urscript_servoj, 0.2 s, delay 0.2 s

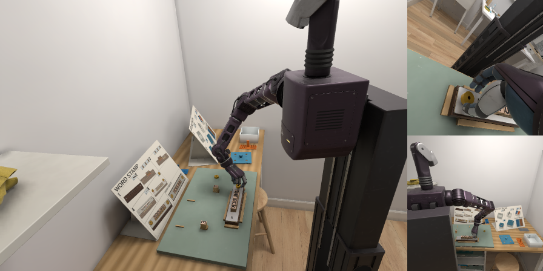R joints 36 61 -88 81 -77 64 42, 241 -315 78, 1 1 -100, -82 57 0, 29, tips 13 18 104, 20 60 105, 5 60 105, -8 34 55, -18 33 49. Torso joints 888. Base. Camera 324 617 835, 6 -89 -45, -99 -1 -11
servoj([0.6219, 1.0726, -1.5377, 1.4161, -1.3485, 1.1253, 0.7245])
rq_move(163)
set_thumb([0.013, 0.018, 0.104])
set_index([0.020, 0.060, 0.105])
set_middle([0.005, 0.060, 0.105])
set_ring([-0.008, 0.034, 0.055])
set_little([-0.018, 0.033, 0.049])
set_torso([0.888])
set_base([0.000, 0.000, 0.0000])

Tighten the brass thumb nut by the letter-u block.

servoj([0.9281, 0.9156, -1.9987, 1.5669, -1.7478, 1.2507, 0.4560])
set_index([0.020, 0.059, 0.105])
